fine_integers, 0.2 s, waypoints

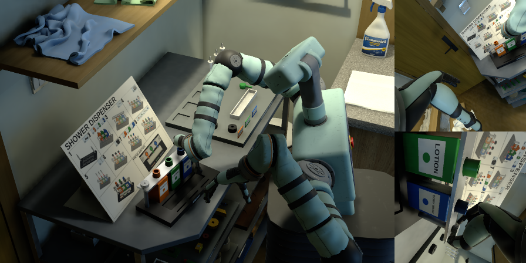R 477 -65 119, -23 -79 -57, 96 -29 0, 20, tips 13 17 104, 13 62 105, 5 37 59. L 301 384 315, 0 0 -100, -100 0 0, 81, tips 13 10 103, 18 -89 104, 3 -90 105. Base. Camera 203 1411 1329, 13 -78 -61, -99 -15 -2
47723,-6499,11941,19110,14219,-9956,2018,1305,1685,10396,1265,6208,10536,543,3720,5857,30148,38356,31476,22206,-22187,-13,8060,1268,1032,10331,1784,-8904,10426,341,-8953,10525,0,0,0

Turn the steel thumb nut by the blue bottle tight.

47758,-6551,11883,18966,14337,-9895,1950,1263,1623,10397,1266,6101,10534,544,3693,6168,30150,38355,31483,22217,-22197,-13,8060,1267,1031,10331,1784,-8904,10426,341,-8953,10525,-3,-4,6
